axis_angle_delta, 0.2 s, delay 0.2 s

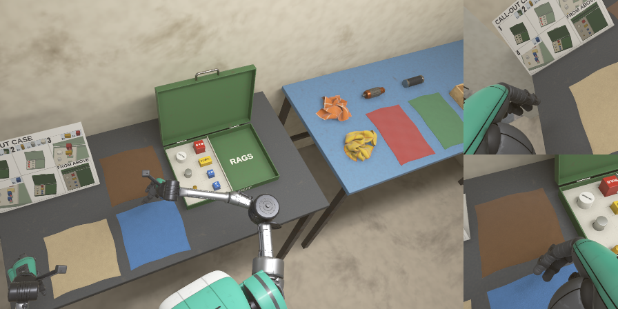R 610 -72 193, 16 57 -80, 66 -67 -35, 44, tips 15 17 124, 24 76 125, 6 77 125, -10 40 66, -21 39 60. L 481 363 284, 0 -1 -100, -100 0 0, 96, tips 15 12 123, 21 -106 124, 4 -106 125, -13 -107 122, -28 -104 102. Base. Camera -84 180 1637, 40 -37 -83, -53 -84 12

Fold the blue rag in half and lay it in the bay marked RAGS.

right position: 3.6 0.6 1.1; rotation: 0.56 0.18 -0.81 41.7; gripper: 4.4; thumb: 0.0 0.0 0.0; index: 0.0 -0.1 0.0; middle: 0.0 -0.1 0.0; ring: 0.0 0.0 0.0; little: 0.0 0.0 0.0
left position: 0.0 0.0 0.0
base: 0.0 0.0 0.0
